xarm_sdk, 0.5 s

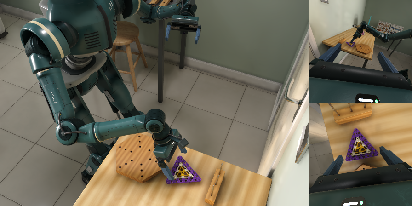R 600 -185 870, 40 7 -91, 18 -98 0, 110. L 355 212 1066, 41 -90 -13, -91 -41 -1, 110. Base. Camera 889 -725 1834, -40 55 -73, 81 58 0
right.set_servo_cartesian([599.5, -185.0, 870.4, -180.0, -23.9, 10.5])
right.set_gripper_position(850)
left.set_servo_cartesian([354.8, 212.1, 1066.2, -173.7, -82.5, -72.1])
left.set_gripper_position(850)
base.move(0.0, 0.0, 0.0)

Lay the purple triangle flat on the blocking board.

right.set_servo_cartesian([625.7, -176.5, 831.5, -179.9, -24.4, 10.3])
right.set_gripper_position(798)
left.set_servo_cartesian([354.6, 212.1, 1066.6, -173.5, -82.5, -72.3])
base.move(-0.2, 0.2, 0.0)
